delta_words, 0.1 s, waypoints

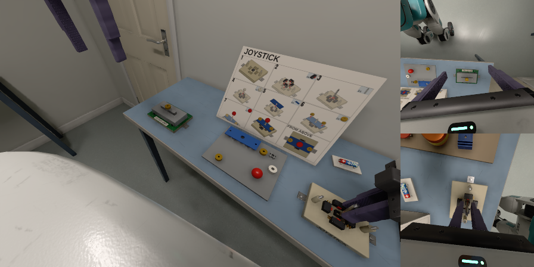R 376 387 81, 0 100 0, -63 0 -78, 22. L -241 115 364, 0 100 0, -89 0 45, 128. Base. Camera 445, 0 75 66, 100 0 0

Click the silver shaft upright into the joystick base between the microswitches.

R left 1 tipaway 0 L right 0
